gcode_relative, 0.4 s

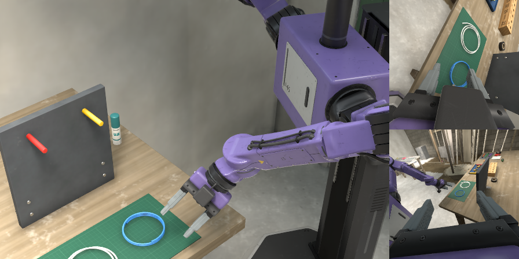R 364 -219 1226, 42 86 -29, 89 -45 -4, 94. L 511 278 916, 70 4 -72, 58 -61 53, 60. Base. Camera 698 1170 1861, -19 -77 -61, -97 24 0

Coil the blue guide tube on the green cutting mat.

T2 G91 G1 X-5.9 Y6.0 Z36.2 A-0.2 B0.1 C0.0 S70.1
